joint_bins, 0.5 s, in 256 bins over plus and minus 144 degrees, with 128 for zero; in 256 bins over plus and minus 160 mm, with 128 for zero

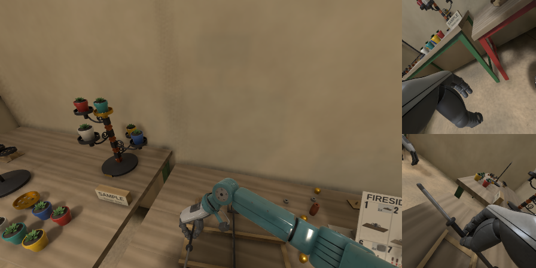R joints 45 25 -48 85 67 -64 -28, 488 -73 739, -15 7 -99, 42 91 0, 3, tips 15 35 124, 22 52 125, 4 54 125. L joints -55 14 26 102 90 -23 -71, 95 419 611, 0 0 -100, -100 0 0, 49, tips 15 -15 124, 21 -79 126, 4 -79 125. Torso joints 257. Base. Head -15 31. Camera 175 -24 1335, 83 -23 -51, -26 -96 0

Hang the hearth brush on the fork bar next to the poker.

136 122 133 113 136 123 133 0 128 128 128 128 128 128 128 128 128 128 128 128 128 128 128 128 131 128 128 128 128 128 128 128 128 128 128 128 128 128 128 128
